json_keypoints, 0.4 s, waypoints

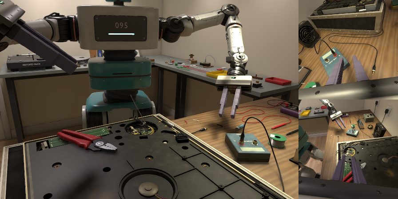R 552 -157 319, -19 75 -64, 98 9 -18, 20. L 384 353 97, 60 -50 -62, -71 -70 -12, 30. Base. Camera 1041 -98 401, -92 22 -32, 23 97 1
{"right": {"points": [574.3, -246.2, 395.8, 532.6, -158.4, 322.7, 571.5, -154.9, 315.6]}, "left": {"points": [312.2, 412.5, 171.6, 366.9, 335.4, 93.6, 402.0, 370.2, 99.7]}, "base": [0.0, 0.0, 0.000]}

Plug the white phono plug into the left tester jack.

{"right": {"points": [574.2, -246.3, 395.8, 532.6, -158.5, 322.7, 571.5, -154.9, 315.6]}, "left": {"points": [314.9, 387.4, 196.9, 347.3, 326.4, 95.6, 386.7, 356.0, 102.7]}, "base": [0.1, 0.0, 0.000]}
